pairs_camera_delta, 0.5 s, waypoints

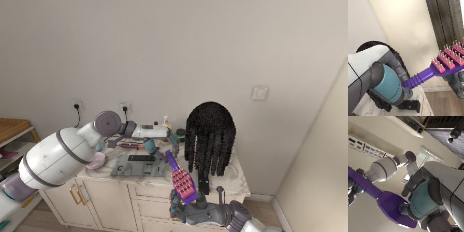R 26 237 453, -42 -79 -45, -88 47 -1, 16, tips 21 41 153, 30 80 155, 6 75 154. L -17 154 565, 43 82 36, -87 49 -7, 17, tips 21 -39 153, 24 -77 153, 6 -76 153. Base. Head 6 29. Camera 749, 0 -88 -48

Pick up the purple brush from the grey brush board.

R: position x=+15 y=+1 z=+4 rotation rx=-6.1 ry=-3.0 rz=-1.1 grip=+39 thumb thumb_x=+0 thumb_y=-22 thumb_z=+0 index index_x=+0 index_y=+17 index_z=+0 middle middle_x=+0 middle_y=+22 middle_z=+0 | L: position x=+0 y=+0 z=+0 rotation rx=+0.0 ry=-0.1 rz=-0.1 grip=-15 thumb thumb_x=+4 thumb_y=-43 thumb_z=-20 index index_x=+5 index_y=+28 index_z=-12 middle middle_x=+0 middle_y=+15 middle_z=-6 | base forward=+0 left=+0 turn_left=+0.0
